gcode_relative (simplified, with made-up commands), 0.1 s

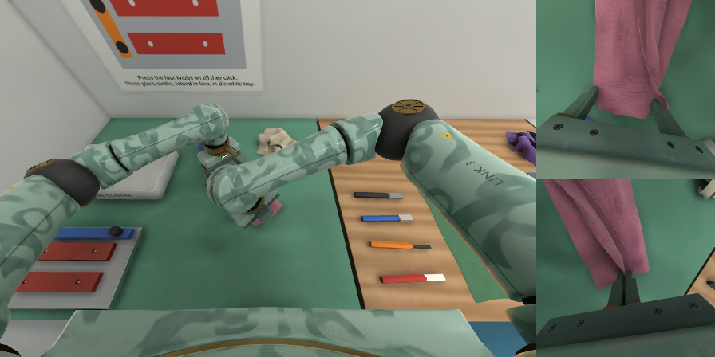R 378 7 831, 22 -25 -94, 62 -71 34, 2. L 519 138 814, -1 0 -100, -65 76 1, 90. Base. Head 0 55. Camera 168 0 1291, 57 0 -82, 0 -100 0

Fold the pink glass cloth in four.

T1 G91 G1 X0.0 Y0.0 Z0.0 A0.0 B0.0 C0.0 S5.1
T2 G91 G1 X0.0 Y0.0 Z0.0 A0.0 B0.0 C0.0 S90.1
